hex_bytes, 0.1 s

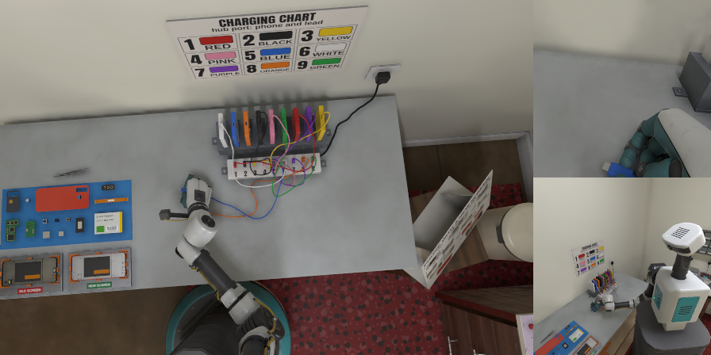R -272 1275 176, -47 87 13, 21 -3 98, 2, tips 19 34 105, 18 58 108, 7 44 68, -10 41 60, -21 40 54. Base. Camera 2091, -1 99 17, 100 1 0

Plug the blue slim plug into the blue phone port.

800800800800800800FE9800800800800800800800800800800800800800800800800800800
